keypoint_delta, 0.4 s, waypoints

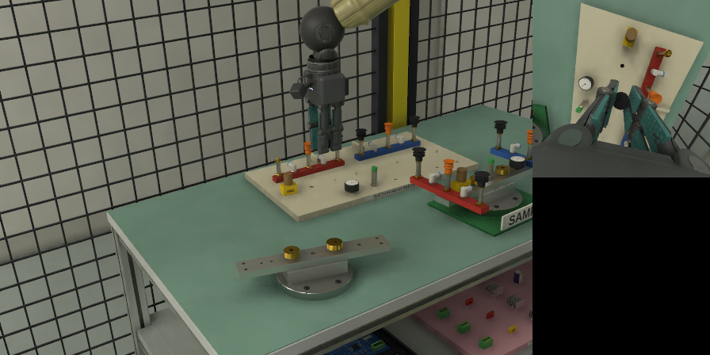R 92 466 1211, 0 100 0, -41 0 91, 21. Base. Camera 570, -3 41 91, 100 7 0

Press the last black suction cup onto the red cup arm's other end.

R419493511492500520508500482 B500500500
